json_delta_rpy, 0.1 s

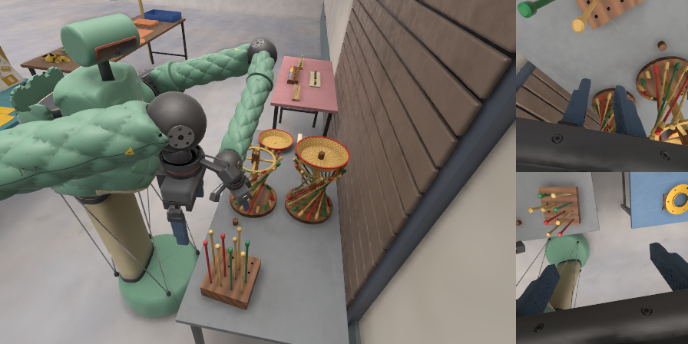R 496 -551 1446, 0 0 -100, 0 -100 0, 110. L 572 -246 1149, 24 14 -96, -57 82 -2, 29. Base. Camera 631 -890 1868, -2 75 -66, 100 8 5

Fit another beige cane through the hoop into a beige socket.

{"right": {"position": {"x": -0.5, "y": -0.2, "z": 0.1}}, "left": {"position": {"x": -2.5, "y": -17.2, "z": -6.8}, "rotation": {"roll": 0.9, "pitch": -0.7, "yaw": 0.2}}}
